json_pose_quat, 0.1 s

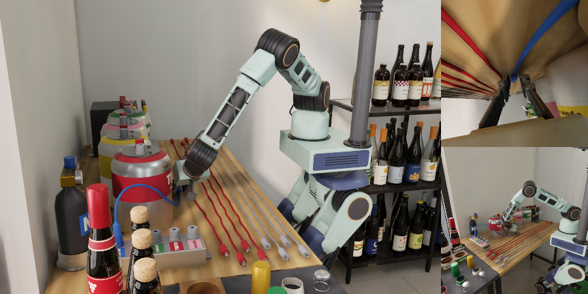R 504 60 23, 13 -76 -64, 99 16 0, 25. Base. Camera 671 1325 551, -22 -93 -29, -97 23 0
{"arm": {"position": [0.504, 0.060, 0.023], "rotation": [0.324, 0.586, 0.690, -0.275], "gripper": 0.025}, "base": [0.000, 0.000, 0.000]}

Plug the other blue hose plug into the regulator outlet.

{"arm": {"position": [0.505, 0.057, 0.023], "rotation": [0.316, 0.602, 0.678, -0.279]}}
